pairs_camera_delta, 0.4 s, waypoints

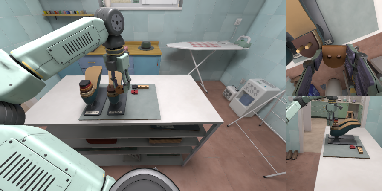R -103 -44 479, 0 75 66, 92 25 -29, 49. Camera 1342, 0 -75 -66

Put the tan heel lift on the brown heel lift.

position x=-40 y=-33 z=+8 rotation rx=+0.0 ry=-12.8 rz=-10.7 grip=-9
